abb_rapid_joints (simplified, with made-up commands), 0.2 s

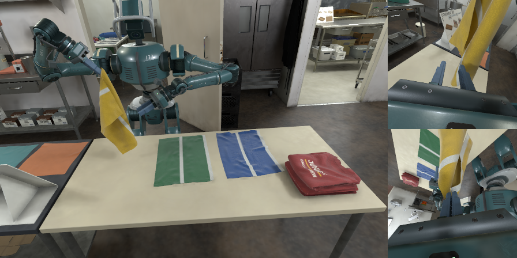R joints 100 31 -57 77 125 -107 -75, 440 -98 1271, -23 56 -79, -68 -68 -28, 2. L joints 79 58 -84 123 92 -23 -10, 449 42 1084, 35 -86 -38, -93 -37 -2, 32. Torso joints 417. Base. Camera 1327 273 1524, -85 0 -53, 3 100 -5
T_ROB_R: MoveAbsJ [99.5,31.3,-56.9,77.1,125.1,-106.9,-74.6], v10, fine, tool0;
T_ROB_R: g_MoveTo 1.9;
T_ROB_L: MoveAbsJ [79.3,58.3,-83.7,122.8,92.1,-23.2,-10.1], v10, fine, tool0;
T_ROB_L: g_MoveTo 31.5;
Set_torso [417.1];
Set_base [0.0,0.0,0.0];

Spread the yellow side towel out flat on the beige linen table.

T_ROB_R: MoveAbsJ [99.4,31.4,-56.9,77.2,125.0,-106.9,-74.7], v10, fine, tool0;
T_ROB_R: g_MoveTo 0.0;
T_ROB_L: MoveAbsJ [77.8,57.4,-81.5,129.8,61.9,-26.2,22.7], v150, fine, tool0;
T_ROB_L: g_MoveTo 28.5;
Set_torso [417.9];
Set_base [0.0,0.3,0.0];
